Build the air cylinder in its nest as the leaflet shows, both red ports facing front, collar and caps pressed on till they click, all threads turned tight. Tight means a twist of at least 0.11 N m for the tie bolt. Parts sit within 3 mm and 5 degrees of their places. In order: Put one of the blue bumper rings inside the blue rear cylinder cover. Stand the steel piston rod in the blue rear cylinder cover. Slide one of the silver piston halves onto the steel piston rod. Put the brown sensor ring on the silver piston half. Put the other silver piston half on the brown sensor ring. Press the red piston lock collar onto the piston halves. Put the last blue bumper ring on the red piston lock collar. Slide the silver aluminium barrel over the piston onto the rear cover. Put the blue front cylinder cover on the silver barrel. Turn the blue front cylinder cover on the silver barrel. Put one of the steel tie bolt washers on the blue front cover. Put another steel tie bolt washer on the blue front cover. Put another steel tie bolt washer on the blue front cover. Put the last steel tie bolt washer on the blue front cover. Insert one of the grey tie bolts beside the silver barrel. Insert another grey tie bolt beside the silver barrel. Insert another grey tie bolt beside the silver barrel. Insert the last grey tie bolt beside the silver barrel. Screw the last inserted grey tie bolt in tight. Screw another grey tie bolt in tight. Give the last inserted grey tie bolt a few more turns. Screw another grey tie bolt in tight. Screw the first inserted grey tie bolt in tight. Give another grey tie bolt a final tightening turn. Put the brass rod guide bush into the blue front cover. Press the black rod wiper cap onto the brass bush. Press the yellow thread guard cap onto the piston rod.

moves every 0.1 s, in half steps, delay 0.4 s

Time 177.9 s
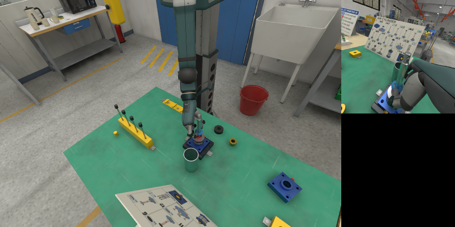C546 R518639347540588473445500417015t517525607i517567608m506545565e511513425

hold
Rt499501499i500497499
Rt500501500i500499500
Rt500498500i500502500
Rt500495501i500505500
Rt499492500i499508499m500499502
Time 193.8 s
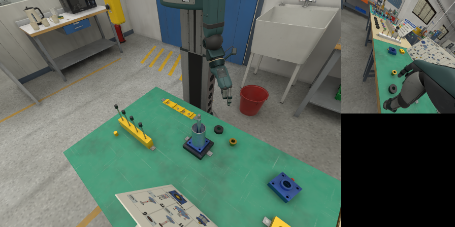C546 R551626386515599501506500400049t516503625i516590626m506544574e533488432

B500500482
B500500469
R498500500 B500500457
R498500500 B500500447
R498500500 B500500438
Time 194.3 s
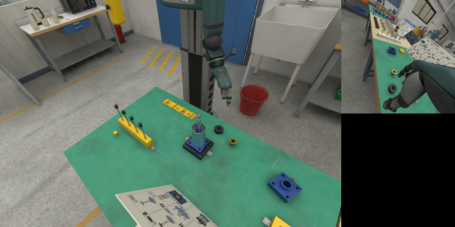C546 R550626386515599501505500400049t516503625i516590626m506544574e533488432

B500500431
R498500502 B500500427
B500500424
B500500423
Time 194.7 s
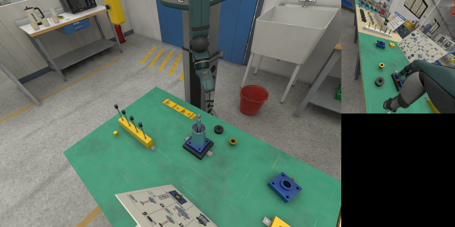C546 R531626383515599499491500400049t516503625i516590626m506544574e522488431

B500500424
B500500428
B500500433
B500500441
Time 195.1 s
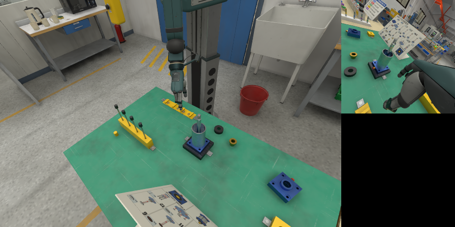C546 R504626384514599496472500404049t516503625i516590626m506544574e502488433

B500500450
B500500461
R500500500 B500500473
B500500486
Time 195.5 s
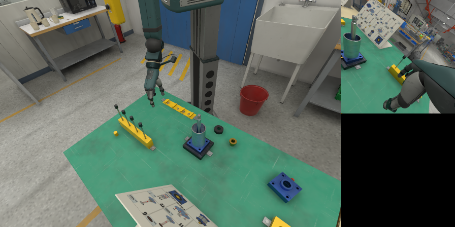C546 R471626393513599492450500414049t516503625i516590626m506544574e484488440

R502500498
hold
hold
hold
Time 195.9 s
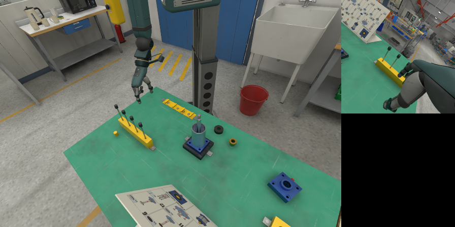C546 R459626399512599491441500419049t516503625i516590626m506544574e474488445

R524500492500494500500
R554500483500486500500
R576500475500482500500
R586500471500480500500
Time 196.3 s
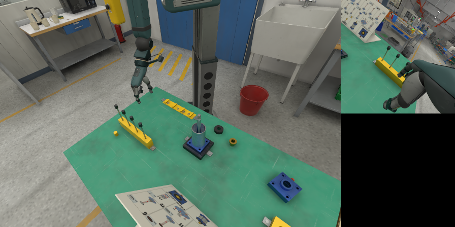C546 R458626399512599491441500420049t516503625i516590626m506544574e474488446

R574500477500482500500
R554498483500488500500
R528498490
hold
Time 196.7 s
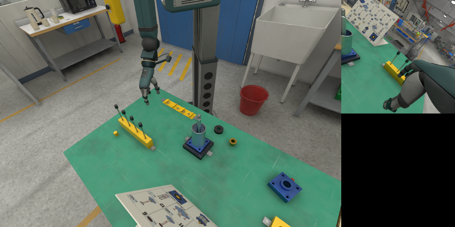C546 R468626396513599492447500415049t516503625i516590626m506544574e479488443

hold
R502500500500500500500
hold
hold
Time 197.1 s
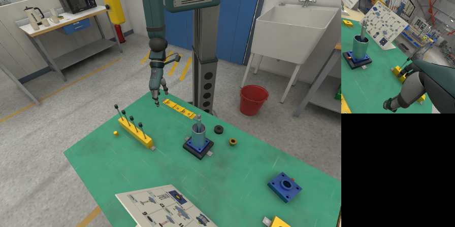C546 R480626392513599493456500410049t516503625i516590626m506544574e487488441

B500500495
B500500483
B500500466
R498500502 B500500451
B500500439
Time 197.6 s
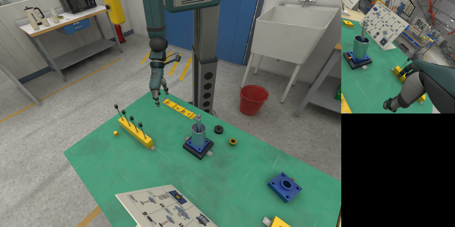C546 R480626392513599493456500410049t516503625i516590626m506544574e487488441

R498500502 B500500434
B500500434
B500500441
B500500451
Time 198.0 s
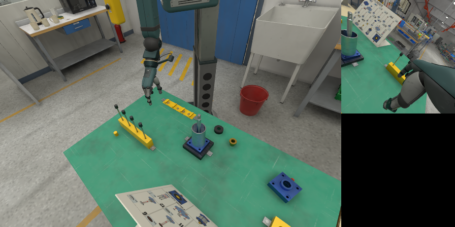C546 R468626397513599492448500415049t516503625i516590626m506544574e480488444

B500500467
R502500498 B500500484
R504500498
hold
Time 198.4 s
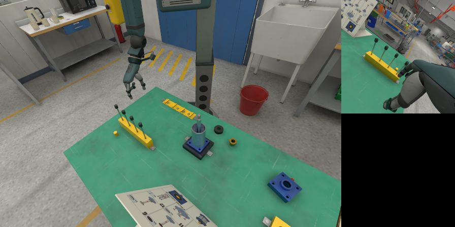C546 R445626410511599490432500426049t516503625i516590626m506544574e466488454

hold
hold
R522500488500494500500
R550500475500488500500
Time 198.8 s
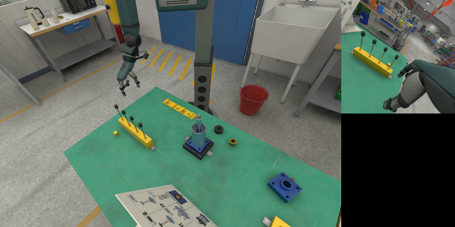C546 R439626414510599489428500431049t516503625i516590626m506544574e462488458

R570500463500482500500
R578500457500480500500
R568500463500484500500
R550498475500488500500
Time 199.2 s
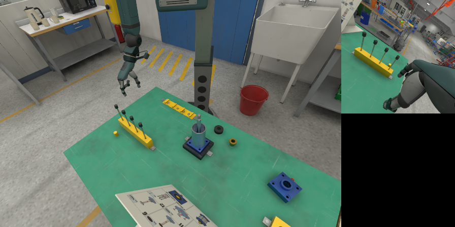C546 R439626414511599489428500430049t516503625i516590626m506544574e463488457

R528498486
hold
hold
hold
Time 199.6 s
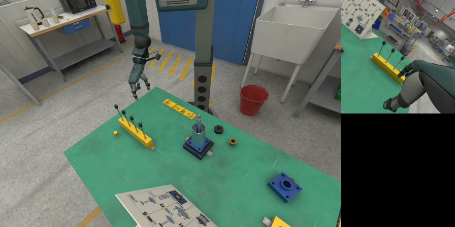C546 R455626406512599491439500421049t516503625i516590626m506544574e472488452

R502500500500500500500
hold
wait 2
R502500500 B500500494
B500500480
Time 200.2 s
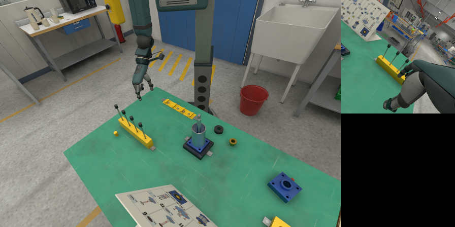C546 R459626404512599491441500419049t516503625i516590626m506544574e474488451

R500500500 B500500463
R496500502 B500500451
B500500449
B500500458
B500500477
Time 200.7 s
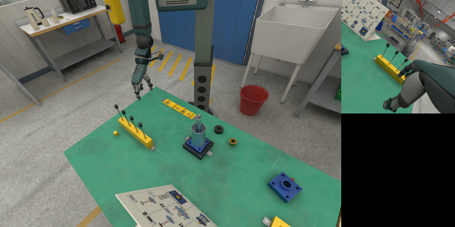C546 R457626405512599491439500420049t516503625i516590626m506544574e473488452

R502500498
R504500498
hold
hold
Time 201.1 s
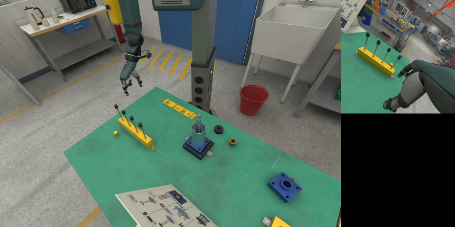C546 R441626416511599489429500430049t516503625i516590626m506544574e463488459

R502500504
R514500522
R530500544
R541500566
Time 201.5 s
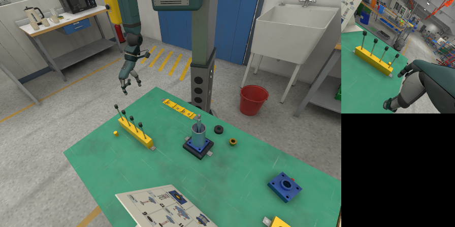C546 R440626417511599489428500430049t516503625i516590626m506544574e463488460

R547500577500502500500
R541500564
R530500544
R514500522
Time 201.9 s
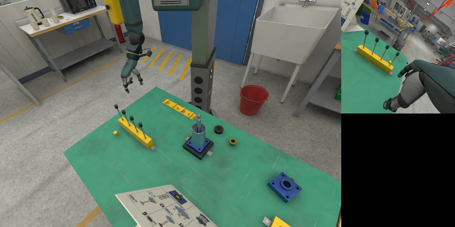C546 R443626421510599489428500430049t516503625i516590626m506544574e463487460

R504500508
hold
hold
hold
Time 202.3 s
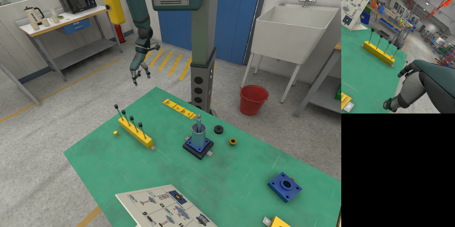C546 R451626435510599489428500431049t516503625i516590626m506544574e462487461

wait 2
R498500500
hold
R500500500
hold
B499500499
